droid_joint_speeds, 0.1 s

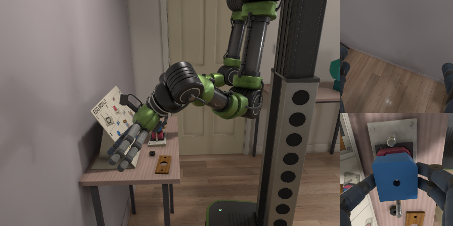R joints -28 3 94 -14 -60 -158, 502 -24 893, -1 -1 -100, -99 -15 2, 47, tips 0 -32 145, 12 32 146, -12 32 146. L joints 56 5 114 42 -92 50, 456 611 1085, 56 56 -61, 48 -82 -30, 126, tips 0 75 145, 12 -74 147, -12 -74 147. Torso joints 743. Camera 243 1057 1362, 16 -92 -35, -99 -16 -4

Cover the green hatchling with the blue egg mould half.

[0.00, 0.04, -0.11, 0.05, 0.07, -0.08, 0.74, 0.000, 0.000, 0.000, 0.000, 0.000, 0.000, 0.000, 0.000, 0.000, 0.00, 0.00, 0.00, 0.00, 0.00, 0.00, 0.00, 0.000, 0.000, 0.000, 0.000, 0.000, 0.000, 0.000, 0.000, 0.000, 0.000]
